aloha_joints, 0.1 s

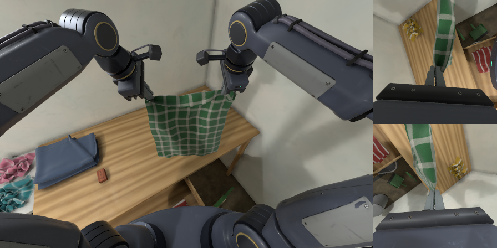R joints -24 4 7 86 -31 82 -61, 447 -172 1304, 37 -5 -93, 93 0 38, 2. L joints -35 7 -2 85 -16 72 -61, 449 74 1304, 36 -26 -90, -93 0 -37, 2. Torso joints 583. Base. Head -6 49. Camera 65 -7 1595, 65 -6 -76, -10 -100 0
[-0.614, 0.115, -0.032, 1.489, -0.271, 1.262, -1.062, 0.02, -0.419, 0.061, 0.118, 1.494, -0.548, 1.440, -1.058, 0.02, 0.583, 0.000, 0.000, 0.000, -0.098, 0.851]

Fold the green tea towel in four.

[-0.614, 0.115, -0.032, 1.490, -0.271, 1.262, -1.063, 0.00, -0.419, 0.061, 0.118, 1.495, -0.548, 1.439, -1.057, 0.01, 0.583, 0.000, 0.000, 0.000, -0.099, 0.851]
